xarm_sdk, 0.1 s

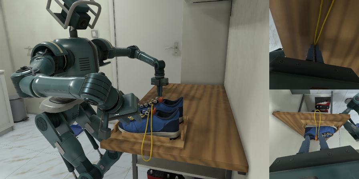R 543 -388 171, 10 74 -67, -94 -14 -30, 30. L 396 389 12, 1 0 -100, 99 -12 1, 5. Base. Camera 795 -931 435, -39 88 -27, 92 40 -3
right.set_servo_cartesian([543.0, -388.1, 170.9, -156.1, 43.2, -64.6])
right.set_gripper_position(233)
left.set_servo_cartesian([395.7, 389.2, 12.3, 179.4, -0.2, 82.9])
left.set_gripper_position(36)
base.move(0.0, 0.0, 0.0)

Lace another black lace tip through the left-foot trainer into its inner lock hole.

right.set_servo_cartesian([543.2, -388.1, 170.7, -156.1, 43.2, -64.6])
left.set_servo_cartesian([398.8, 406.3, 24.3, 178.9, -0.5, 82.9])
left.set_gripper_position(0)
base.move(0.0, 0.1, 0.0)
